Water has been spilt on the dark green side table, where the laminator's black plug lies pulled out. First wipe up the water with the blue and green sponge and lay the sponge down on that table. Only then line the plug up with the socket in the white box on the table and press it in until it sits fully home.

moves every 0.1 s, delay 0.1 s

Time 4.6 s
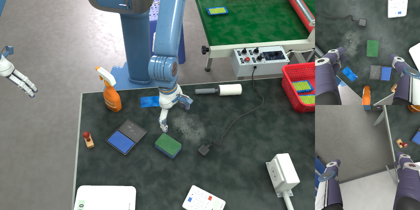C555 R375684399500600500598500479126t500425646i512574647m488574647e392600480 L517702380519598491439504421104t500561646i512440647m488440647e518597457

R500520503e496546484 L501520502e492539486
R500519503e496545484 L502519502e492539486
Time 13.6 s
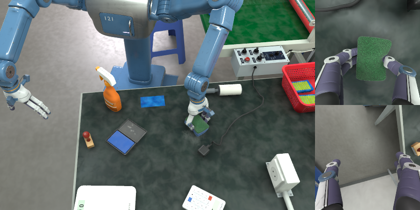C555 R375720399500600500598500479126t500425646i512574647m488574647e392638480 L547750403515598486421503439047t500539646i512474647m488474646e564641473

L501502480
L490501477
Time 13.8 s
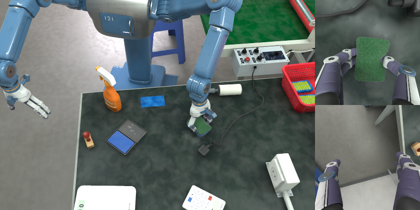C555 R375720399500600500598500479126t500425646i512574647m488574647e392638480 L548751400515598487421504438045t500536645i512474646m488473646e563641472

L482501479t500496500i500503500m500503500
L478501481499500500500t500498500m500503500
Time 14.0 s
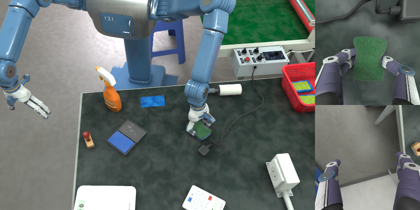C555 R375720399500600500598500479126t500425646i512574647m488574647e392638480 L547751396516598487421505438044t500534645i512472646m488473646e556640467

L476502482t500499500i500504500
L475502482
